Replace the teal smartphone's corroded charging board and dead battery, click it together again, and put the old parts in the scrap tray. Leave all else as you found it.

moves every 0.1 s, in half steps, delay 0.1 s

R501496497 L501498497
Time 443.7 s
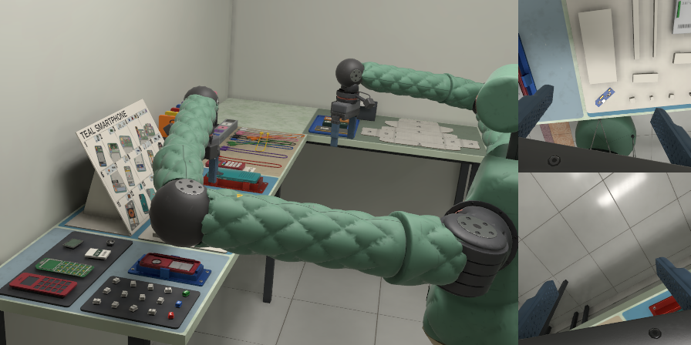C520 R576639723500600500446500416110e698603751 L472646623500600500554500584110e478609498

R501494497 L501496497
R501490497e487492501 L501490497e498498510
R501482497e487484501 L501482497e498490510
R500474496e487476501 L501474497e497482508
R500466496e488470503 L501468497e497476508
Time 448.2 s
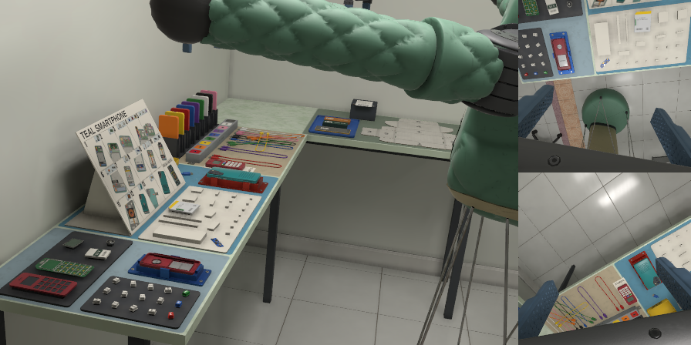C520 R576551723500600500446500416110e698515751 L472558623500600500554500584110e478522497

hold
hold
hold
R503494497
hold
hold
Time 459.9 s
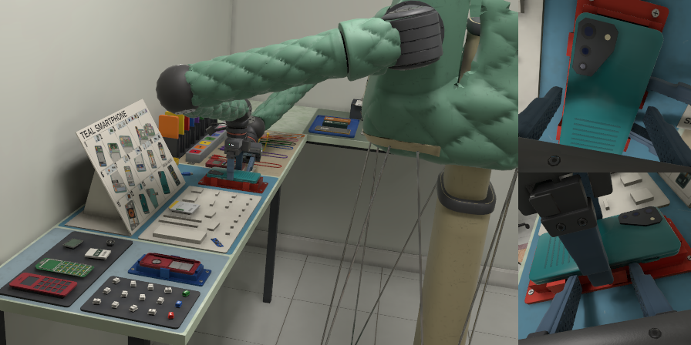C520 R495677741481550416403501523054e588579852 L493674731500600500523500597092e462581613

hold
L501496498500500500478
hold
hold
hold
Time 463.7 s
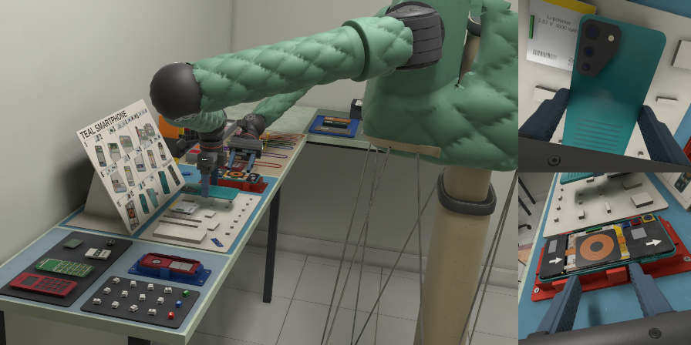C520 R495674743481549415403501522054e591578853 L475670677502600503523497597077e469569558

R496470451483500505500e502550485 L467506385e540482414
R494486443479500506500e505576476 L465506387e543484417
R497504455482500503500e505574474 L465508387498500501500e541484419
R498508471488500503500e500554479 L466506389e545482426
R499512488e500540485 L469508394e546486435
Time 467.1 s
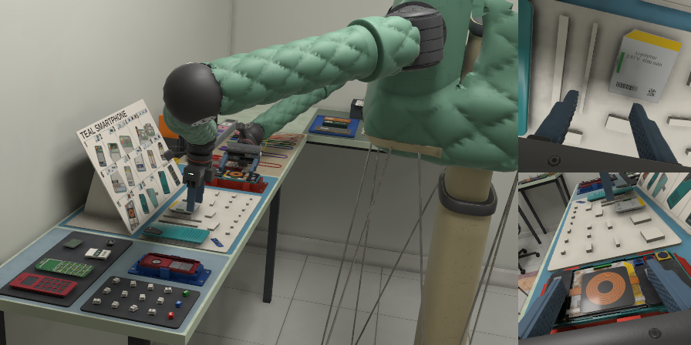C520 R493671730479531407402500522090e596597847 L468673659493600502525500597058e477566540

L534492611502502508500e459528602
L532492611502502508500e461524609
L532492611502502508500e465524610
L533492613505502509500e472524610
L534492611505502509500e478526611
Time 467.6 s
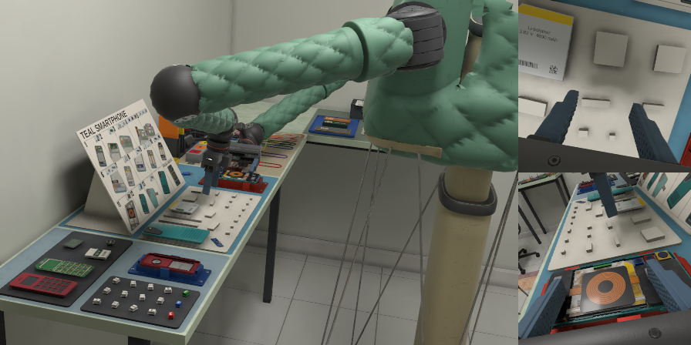C520 R493671731479531407402500522090e596597847 L477671689486599504527500596058e466572567

L532492611502502508500e481524614
L532492610502502508500e486522617
L532490609502502508500e492520615
L530492604502502508500e497518611
L528496590504502507500e501516598
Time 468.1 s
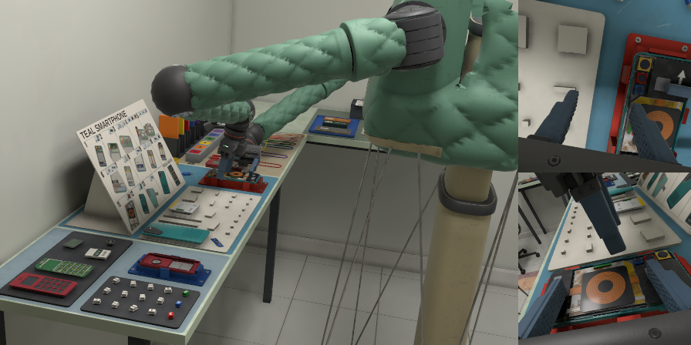C520 R493671731479531407402500522090e596597847 L485669718480598506529500596058e462578597

L523500572504502505500
L516502547
L510504526501500502500
L503504512
hold
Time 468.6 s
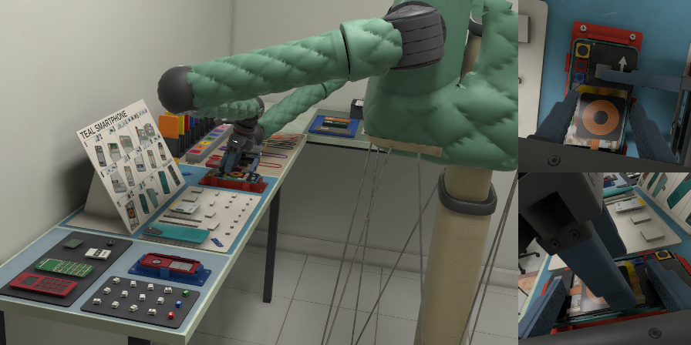C520 R494671731479531407402500522090e596597847 L489670733476597507529500596058e463581614

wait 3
L501498498
L503500495
hold
L501498496
hold
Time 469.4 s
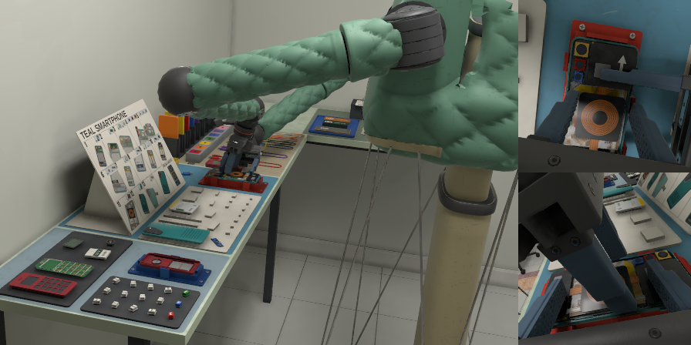C520 R494671731479531407402500522090e596597847 L489671733476597508529500596058e463582615

hold
L501504498501500502500
L501510498
L501512498
L499510498
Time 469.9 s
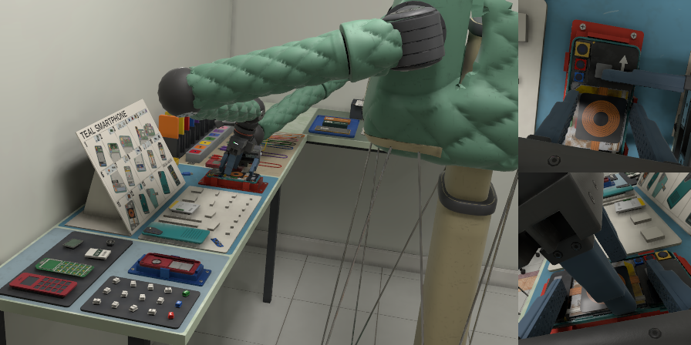C520 R494671731479531407402500522090e596597847 L489672733475597508529500596058e463583615

L499506498
hold
L501502498
L501502498500500500487
hold
hold
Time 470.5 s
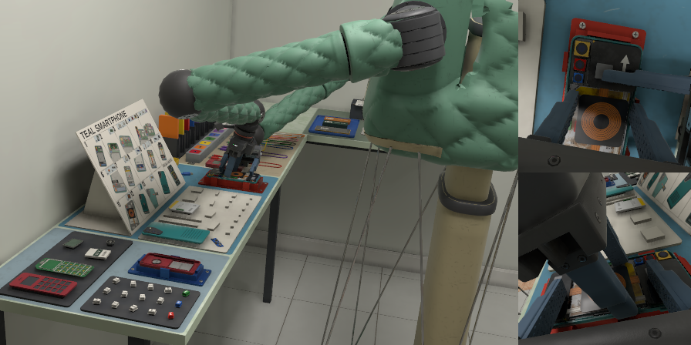C520 R494671731479531407402500522090e596597847 L489673733475597507530500596054e463584615

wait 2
L499498498
L499496498
L501494498
L501492498
L501490498
L501488498
L501488498
hold
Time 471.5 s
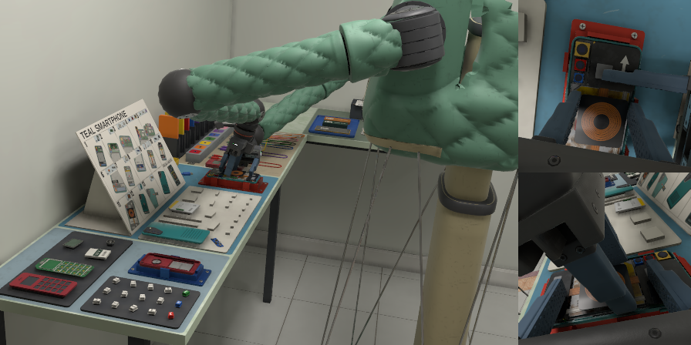C520 R494671731479531407402500522090e596597847 L489672733475597508529500596053e463583614

L499494498e498492507
L499494498
L502492499
hold
L501496498
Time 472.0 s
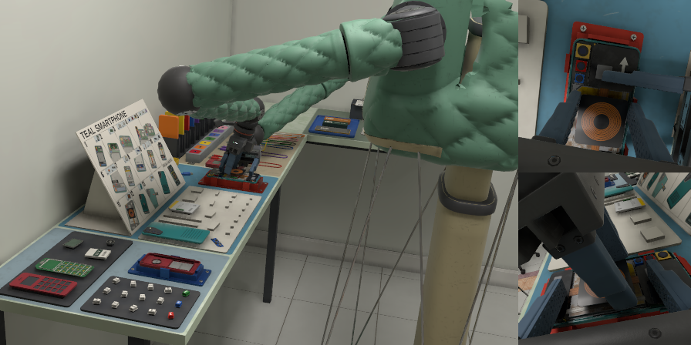C520 R493671731479531407402500522090e596597847 L489671733475597508529500596053e463581615

hold
hold
hold
L498494492
L491490484
L478490469
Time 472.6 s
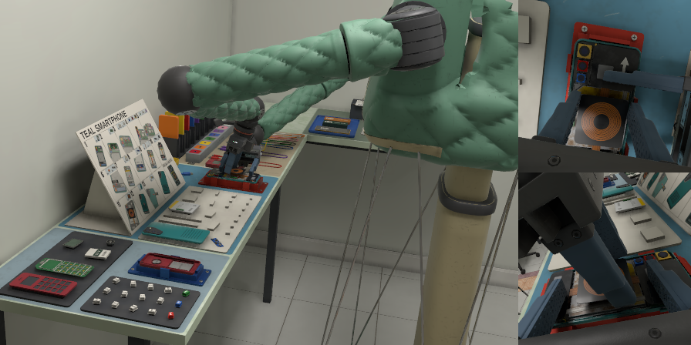C520 R493671731479531407402500522090e596597847 L489670732475597508530500596053e463581614

R506520498 L465494452501498502500
R506512498 L452498435e496484435
R504502499e498500499 L442502421501500502500e496480422
R503496497e502504499 L438502416501500502500e501480416
R504488499e502502499 L440502413e505482415
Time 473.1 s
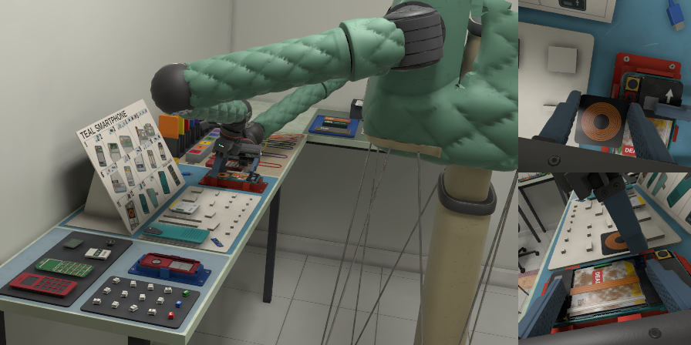C520 R494671731479532408402500522090e597597847 L477670717474596508529500596053e462577599

R506484500 L440502413501498502500e507482417
R507486502 L439506411501498504500e512484418
R507496504 L443512419e513490430
R509502508500500500460 L447518426e514494440
R506508507499500498460 L462526448e510504464
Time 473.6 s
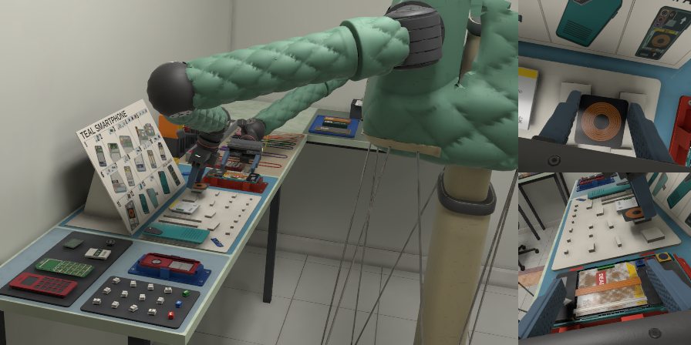C520 R495669732479534408402500522090e599595848 L460673694473596508528500596053e465572573

R503510503500500500460 L478528467501500502500
R502514499500500500460 L491526484
R502516499500500500460 L498518494
R501516498500500500460 L502508499
R503524497502500499460 L504502499500500500511
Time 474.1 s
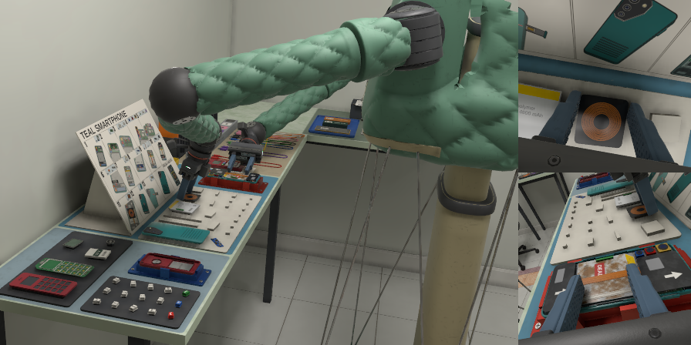C520 R495672733479533408402500522038e600597848 L456679690472596508528500596053e466574570

R503524497502500499473 L501500498
R504524499
hold
hold
hold
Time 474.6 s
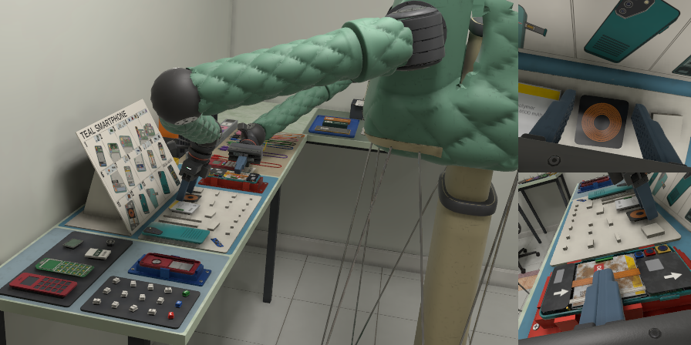C520 R495672733479531407402500522000e600599847 L456679689472596508528500596064e466575570

hold
hold
L501488498
L502478499500502500500
L504470505500506500500
L508468514499512498490
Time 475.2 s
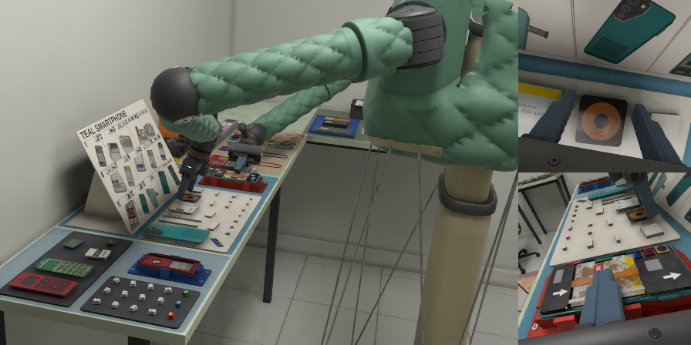C520 R495672733479530407402500522000e600599847 L457676690472596508529500596064e466573570

L513472523499522498500e489478520
L515480531499528498500e487478527
L519488536499534496500e487482535
L519494538499536496500e488484537
L520494540499538496500e488486539
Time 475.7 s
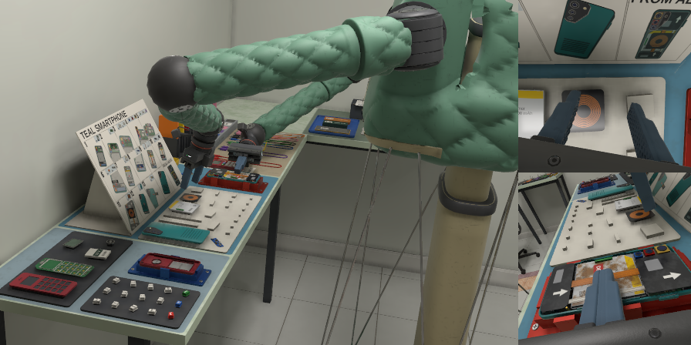C520 R495672733479530407402500522000e600599847 L460672696476596513547500588054e464568574

L522496539497538497500
L522494539497536497500
L522494541497536497500
L522494541497538497500
L522496541497538497500
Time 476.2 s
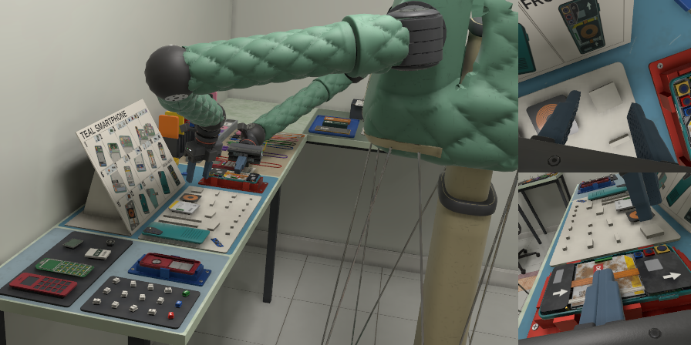C520 R495672733479530407402500522000e600599847 L465671707484597517574500567054e461565584

L520496540497538497500e491486548
L522496541497538497500e491484555
L520494542498538499500
L521496538496536499500
L522494539496538499500
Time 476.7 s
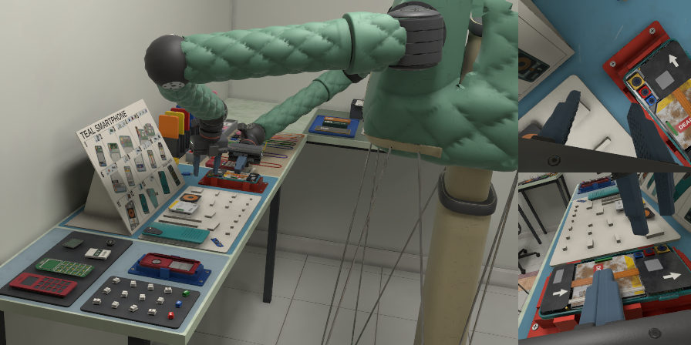C520 R495672733479530407402500522000e600599847 L471670720493598518594500535054e458561599

L522494539496538499500
L520494540498536499500e498492559
L522496541498538499500
L520496540496538499500
L521498538496536499500
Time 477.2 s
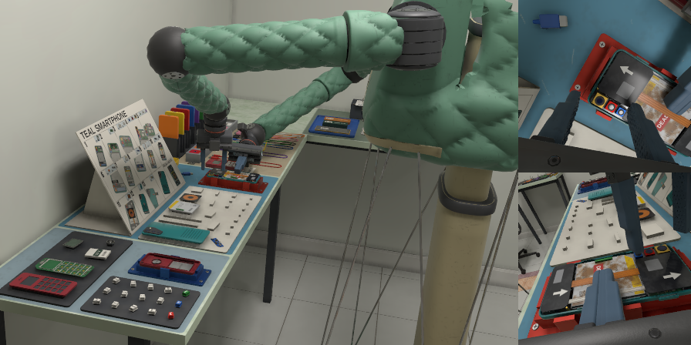C520 R495672733479530407402500522000e600599847 L476670731500599516600500501054e458558613

L518498532496528501500
L515502525498524501500
L511504518498516501500
L505506509500510500500
L503504503
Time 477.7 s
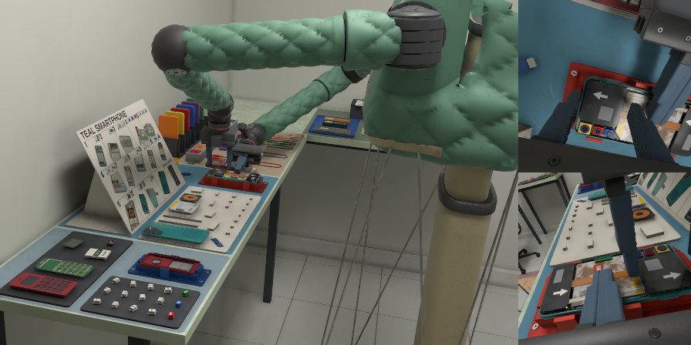C520 R495672733479530407402500522000e600599847 L480670738503599512598499480054e458559620

hold
hold
L501504498498500501500
L501510498499500502500
L501512498
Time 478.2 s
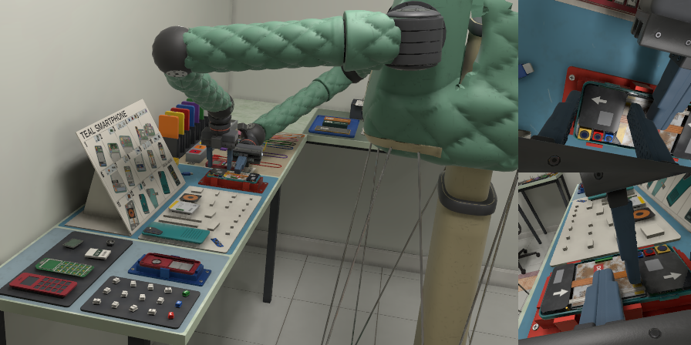C520 R495672733479530407402500522000e600599847 L480672738503599512597499478054e459559621

L501508498e502508508
L501506498e501502512
L499502498e502506506
Le502508506
hold
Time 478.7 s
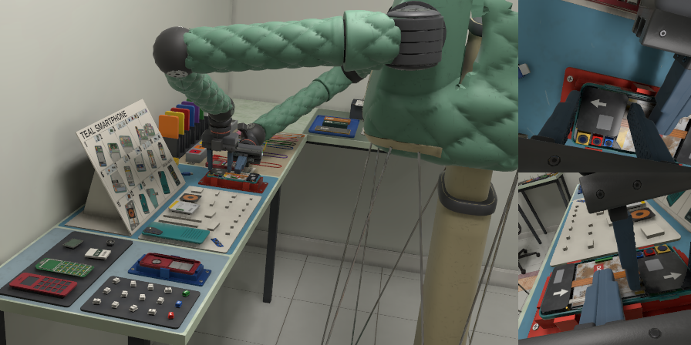C520 R495672733479530407402500522000e600599847 L480674738503599512597500478054e459560622

hold
hold
L499500498500500500486
hold
hold
hold
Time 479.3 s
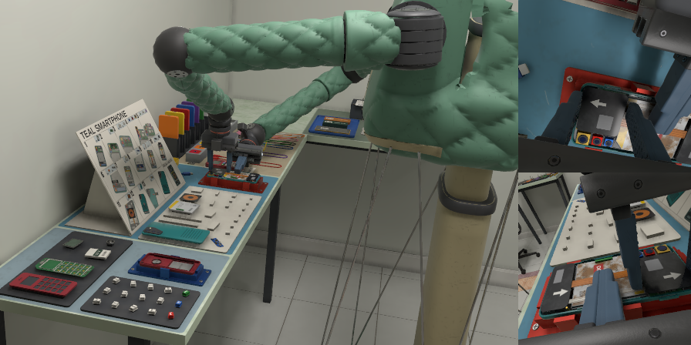C520 R495672733479530407402500522000e600599847 L480674739503599511597500478047e459560622

L501500498
L501498498
L501494498
L501492498499500498490
L501490498
hold
L501488498499500496500
L501484498
L501482498
